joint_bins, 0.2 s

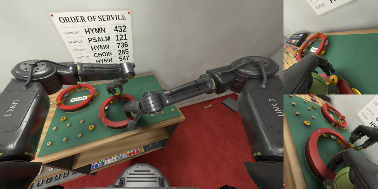R joints 101 21 -112 122 52 -48 65, 376 52 57, 4 0 -100, 59 81 2, 21, tips 15 28 124, 23 66 125, 6 64 125, -10 43 56, -22 42 51. L joints 98 21 -108 86 72 -102 134, 542 161 76, 0 0 -100, -33 -94 0, 33, tips 15 -23 124, 24 -71 125, 6 -72 125, -10 -40 66, -22 -39 59. Torso joints 346. Base. Head 0 46. Camera 105 0 516, 70 0 -72, 0 -100 0

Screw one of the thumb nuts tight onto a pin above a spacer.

128 128 128 128 128 128 128 17 128 128 128 128 128 128 128 128 128 128 128 128 128 128 128 128 127 128 128 128 128 129 89 128 128 128 128 128 128 128 128 128 128 128 128 128 128 128 128 128 128 128 128 128
